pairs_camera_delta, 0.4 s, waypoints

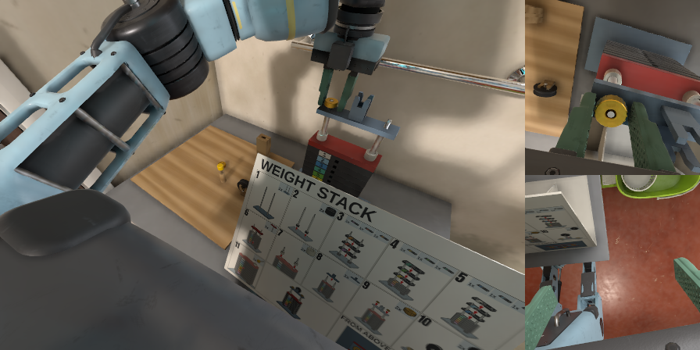R 340 138 72, -1 67 74, 89 34 -30, 110. L 146 -154 418, -2 66 75, 82 44 -36, 32. Base. Head 27 48. Camera 514, 0 -67 -74

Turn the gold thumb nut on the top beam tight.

R: position x=+0 y=+0 z=+0 | L: position x=+0 y=+0 z=+0 rotation rx=+0.4 ry=-34.7 rz=-40.0 | base forward=+0 left=+0 turn_left=+0.0 | head pan=+0.0 tilt=-0.1
